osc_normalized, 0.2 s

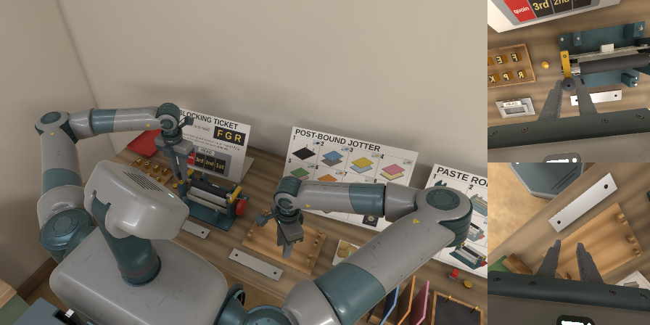R 434 -138 85, 0 0 -100, 71 71 0, 34. L 523 308 130, 0 0 -100, 0 -100 0, 26. Base. Camera -123 -306 992, 64 35 -68, 46 -89 -2

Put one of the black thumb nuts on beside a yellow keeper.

[0.000, 0.000, 0.000, 0.000, 0.000, 0.000, 0.46, -0.007, 0.000, -0.008, 0.000, 0.000, 0.000, 0.74, 0.000, 0.000, 0.000]
